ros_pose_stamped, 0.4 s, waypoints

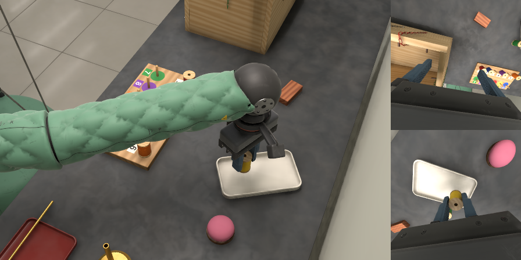R 996 -93 68, -1 0 -100, -41 -91 0, 29. L 860 274 250, 0 0 -100, 0 -100 0, 110. Camera 1139 -623 833, -27 57 -78, 90 43 0
right_pose: {position: {x: 0.9959, y: -0.0929, z: 0.0681}, orientation: {x: 0.978, y: -0.211, z: -0.003, w: 0.000}}
right_gripper: {position: 0.0289}
left_pose: {position: {x: 0.8600, y: 0.2736, z: 0.2495}, orientation: {x: -1.000, y: -0.001, z: 0.001, w: 0.000}}
left_gripper: {position: 0.1100}

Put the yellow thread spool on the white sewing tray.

right_pose: {position: {x: 0.9987, y: -0.0948, z: 0.0504}, orientation: {x: 0.977, y: -0.215, z: 0.000, w: 0.001}}
right_gripper: {position: 0.0202}
left_pose: {position: {x: 0.8598, y: 0.2736, z: 0.2495}, orientation: {x: -1.000, y: -0.001, z: 0.001, w: 0.001}}
